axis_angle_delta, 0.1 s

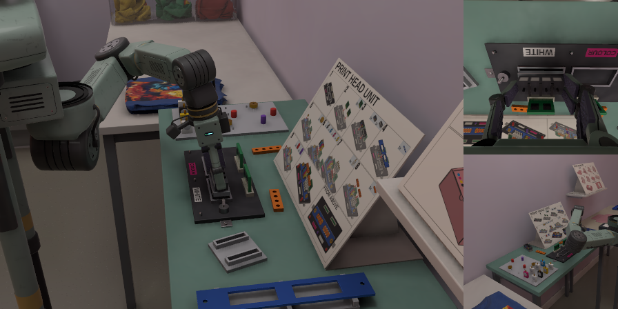R 531 -43 59, 17 -4 -99, 23 97 0, 78. Base. Camera 182 -994 644, 33 82 -47, 93 -38 -1

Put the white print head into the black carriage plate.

position: -0.1 0.1 -0.2; gripper: 6.9
base: 0.0 0.0 0.0
